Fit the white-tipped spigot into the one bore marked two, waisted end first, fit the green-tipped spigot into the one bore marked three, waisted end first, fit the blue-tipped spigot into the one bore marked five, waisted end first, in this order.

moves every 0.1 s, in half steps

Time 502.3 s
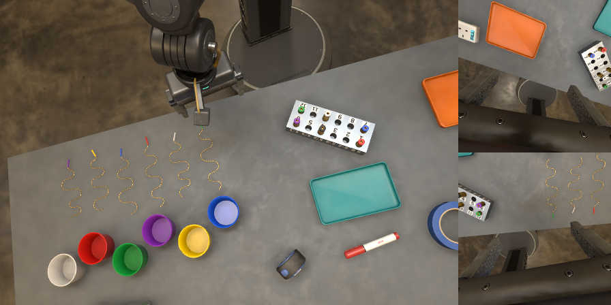C575 R474653317500600500406500466110e425568352 L608648341500600500406500466110e620567402

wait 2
R496498501
R489496501500502498500
R481492501499506498500
R473490501499508496500
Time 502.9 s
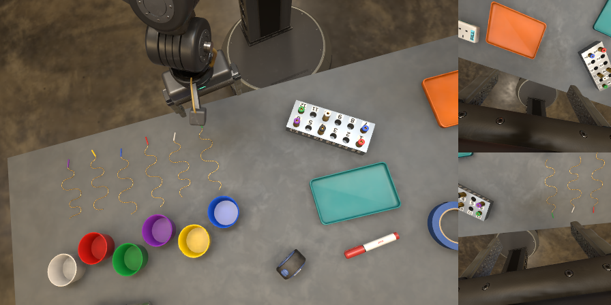C575 R472653317501600500406501467110e423568353 L608648341500600500406500466110e620567402

R465488501499508496500
R458486502500510494500
R453484505500512492500
R449484508500514490500e442500533
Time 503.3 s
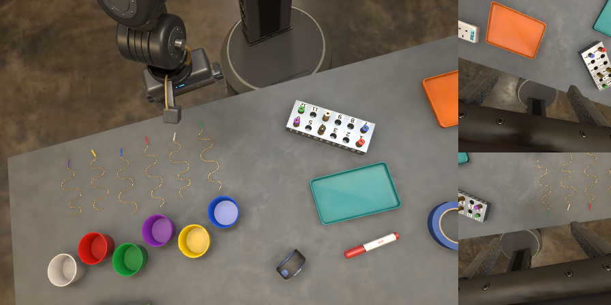C575 R464650318505600499404505474110e415568357 L608648341500600500406500466110e620567402

R445486513501514488500e439502538
R442486517501516488500e432508543
R443490521502516484500e427520546
R444492525502516482500e423526551
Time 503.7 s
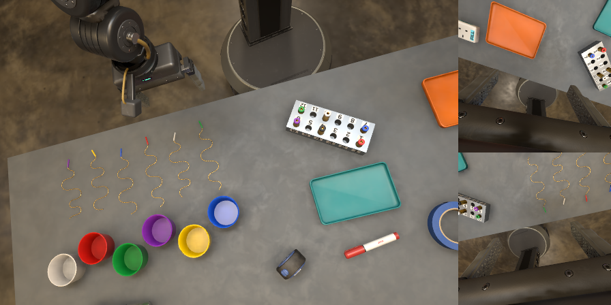C575 R454647321514599499402513484110e401570366 L608648341500600500406500466110e620567402

R445498530503516480500e420536556
R451502533504516476500e419546558
R456508536504516474500e421558561
R465514541505516472500e425570562
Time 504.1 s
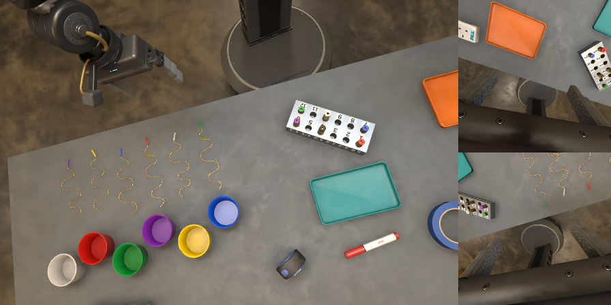C575 R445647326527596499404527493110e386578377 L608648341500600500406500466110e620567402

R473520541505514470500e431578563
R486528540504512466500e437590563
R496534534502510466500e449604555
R508542525500506467500e462606546
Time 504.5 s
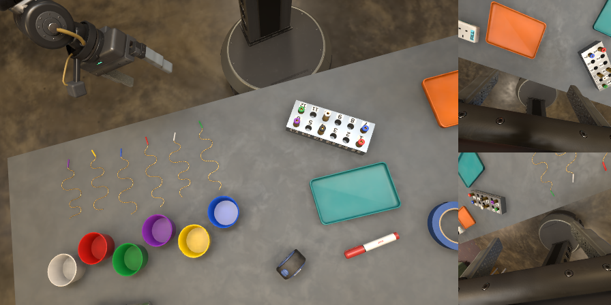C575 R440653334549587497413549504110e374596389 L607648341500600500406500466110e620567402

R519544513499504471500e477598533
R532546504498502475500e489592518 Le500500500
R542548498497500479500e501588504
R554544491495496480500e512588493
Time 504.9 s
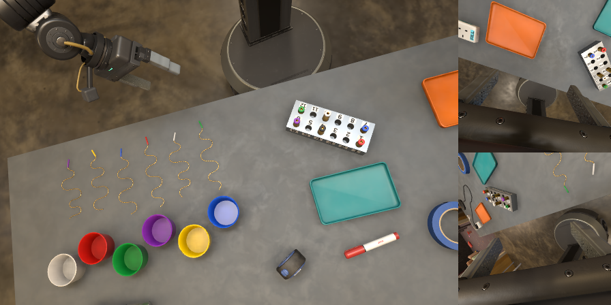C575 R445662336564577495423564504110e371614393 L607648341500600500406500466110e620567402

R565544489493494480500e518584484
R578540486492492482500e527580474
R592536488492488482500e536574464
R606526487492484484500e545566453
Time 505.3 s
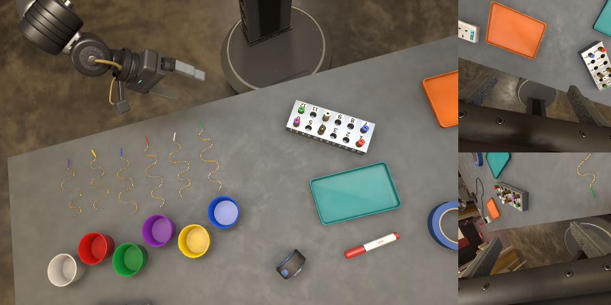C575 R460670333573568496432573497110e376630388 L607648341500600500406500466110e620567402

R615520492489482485500e553558445 L502500500
R623514496489480487500e559548438
R626504499486478488500e564536434
R629498503485474492500e569524429
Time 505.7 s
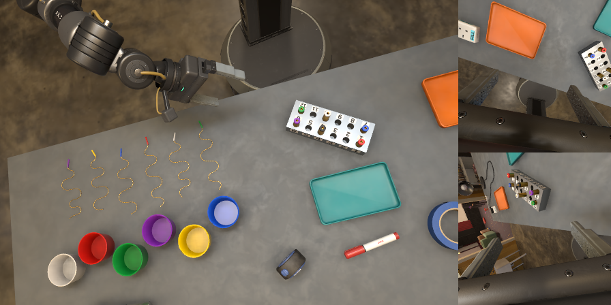C575 R483673332579561502440578482110e387640376 L608648341500600500406500466110e620567402

R628492507483474494500e574510426
R623488510480472497500e578500427
R618486513479472501500e578486429
R610484515477472502500e580472429
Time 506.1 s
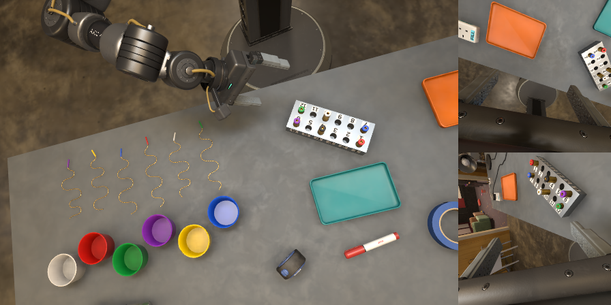C575 R507671334579560509447576462110e402640361 L608648341500600500406500466110e620567402

R599486515476474506500e576462435
R589486514475474508500e573452440
R580488512472476512500e572442444
R568490507472478512500e568436451
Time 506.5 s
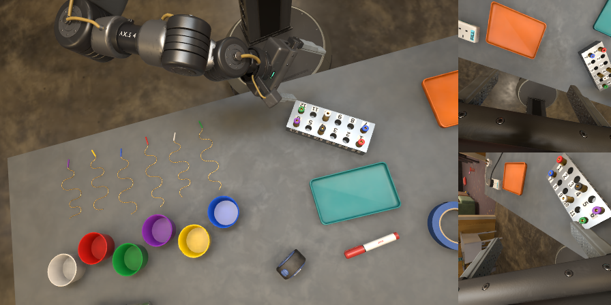C575 R526669336574566512452565441110e417632349 L608648341500600500406500466110e620567402

R557492504470480513500e564432458
R548492500469482515500e560430466
R538492497471482516500e557424471
R531494493471484516500e556424475
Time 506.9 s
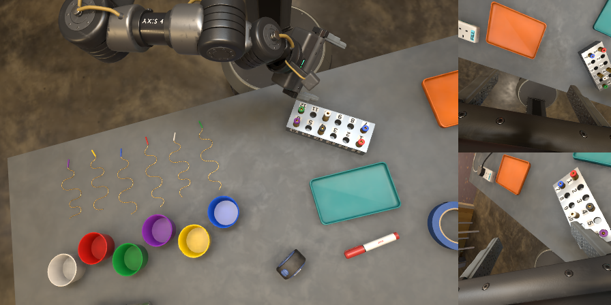C575 R536667336566575508455547424110e429618342 L608648341500600500406500466110e620567402

R522494487471486516500e548428483
R516492484471488516500e546428489
R511490480474490514500e539430493
R505492479476492515500e536432497
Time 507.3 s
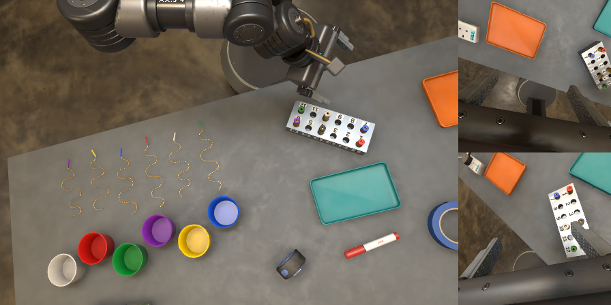C575 R539666333558582498459528413110e438604339 L608648341500600500406500466110e620567402

R502490476476494515500e531438500
R500488477478494513500e529446501
R497490479481494512500e526456502
R497490481483496510500e522460503
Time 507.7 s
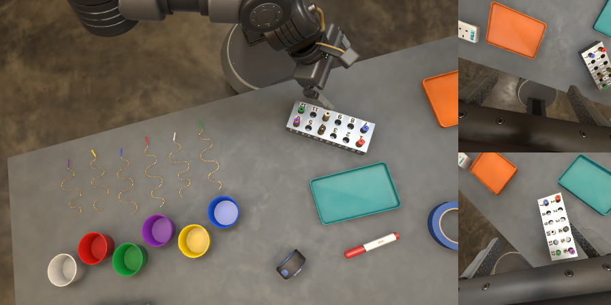C575 R539664329551585490461513409110e443594339 L608648341500600500406500466110e620567402

R497492481485498509500e517462504
R498492485488498505500e511468505
R497494489493498504500e509476504
R498496493495498503500
